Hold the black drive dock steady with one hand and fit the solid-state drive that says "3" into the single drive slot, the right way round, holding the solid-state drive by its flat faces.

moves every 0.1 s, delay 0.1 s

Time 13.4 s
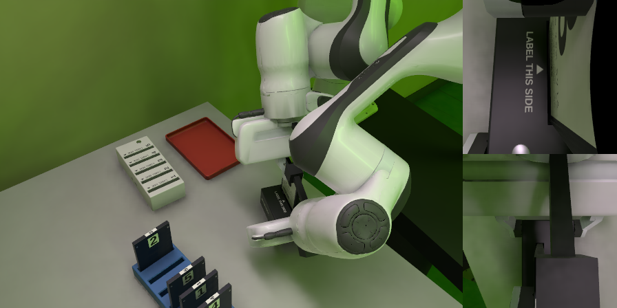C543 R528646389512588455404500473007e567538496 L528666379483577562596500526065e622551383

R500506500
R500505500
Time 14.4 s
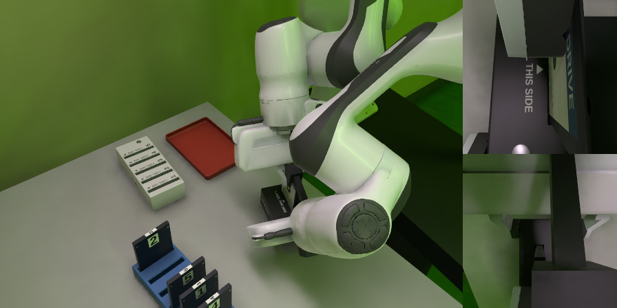C543 R528650389512588454404499474007e567539493 L528666379483577562596500527065e622552383

hold
hold
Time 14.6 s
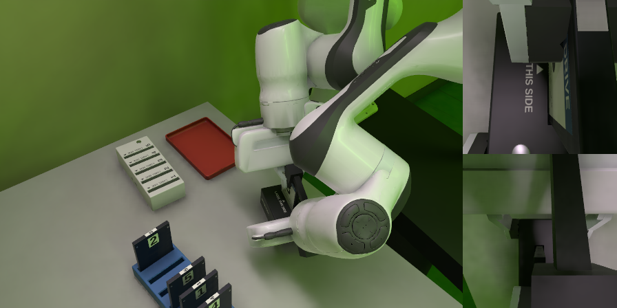C543 R528650389512588454404499474007e567539492 L528666379483577562596500527065e622552383

R500500500 L500500500
hold
hold
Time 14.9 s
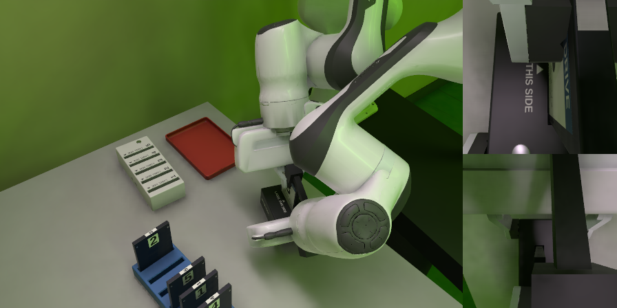C543 R528650389512588454404499474007e567539493 L528666379483577562596500527065e622551383

hold
hold
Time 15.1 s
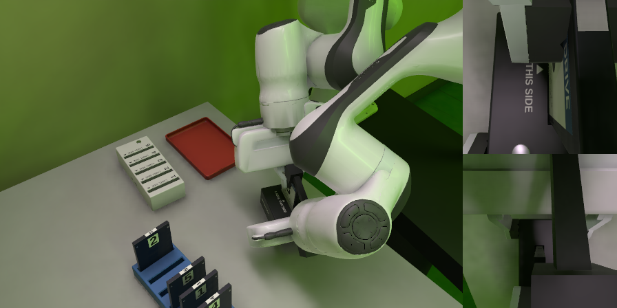C543 R528650389512588454404500473007e566539492 L528666379483577562596500527065e622551383

hold
R500499501
R500498501501500500500
hold
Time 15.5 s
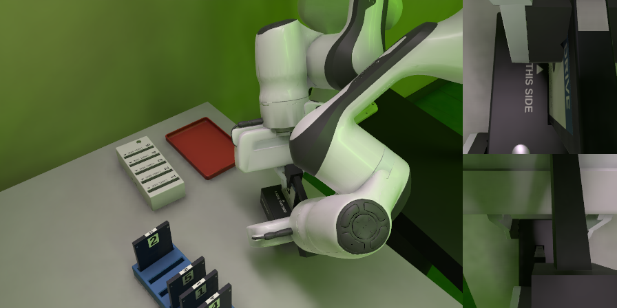C543 R528650389512588454404500473007e567539493 L528666379483576562596500526065e622551383

hold
hold
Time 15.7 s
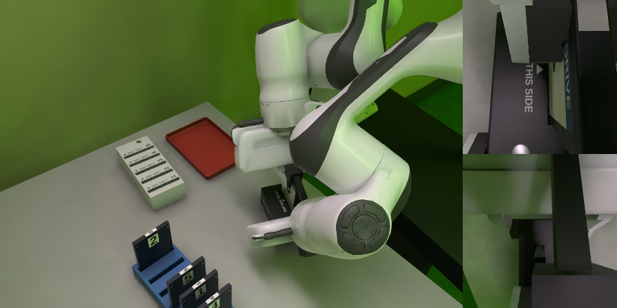C543 R528650389512588455404500473007e567539493 L528666379483576562596500526065e622551382

R500500500
hold
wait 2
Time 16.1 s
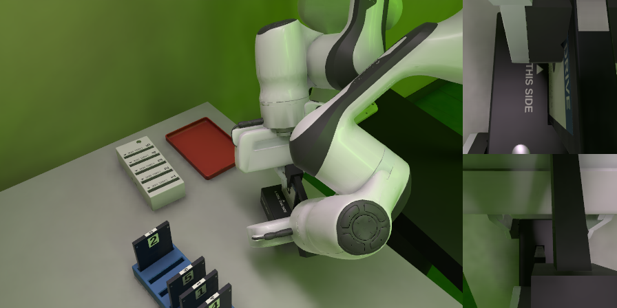C543 R528650389512588455404500473007e567539493 L528666379483576562596500526065e622551383

R500500500500500500500
hold
hold
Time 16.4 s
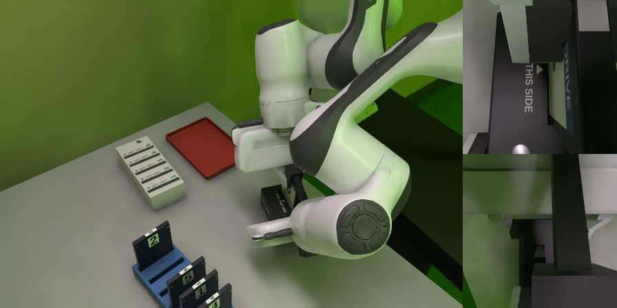C543 R528650389512588455404500473007e566539493 L528666379483577562596500527065e622551383

hold
R500500500500500500517 L500500500500500500515
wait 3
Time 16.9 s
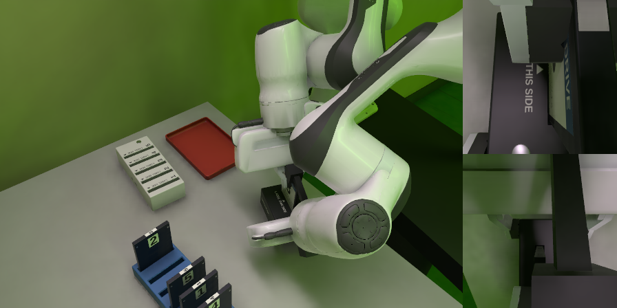C543 R528650389512588455404500473007e566539493 L528666379483577562596500527065e622551383

hold
hold
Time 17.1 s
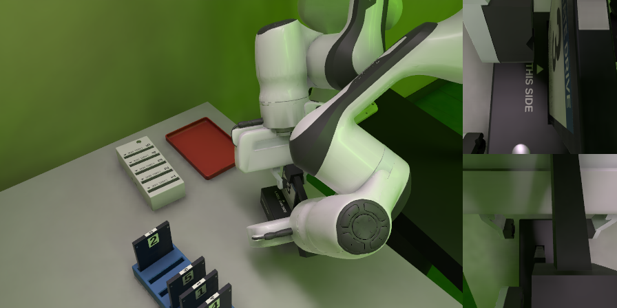C543 R528650389512588455404500473024e566539493 L528666379483577562596500527080e622551383

hold
R500495502 L501496496
R499487505 L502490490
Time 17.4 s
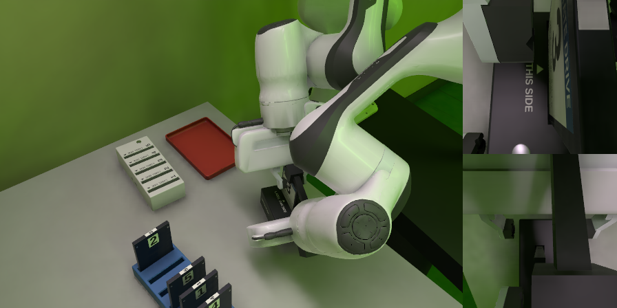C543 R528650389512588455404500473024e566539493 L528666379483577562596500526080e622551383

R498478507 L504483485
R498472508 L506479481
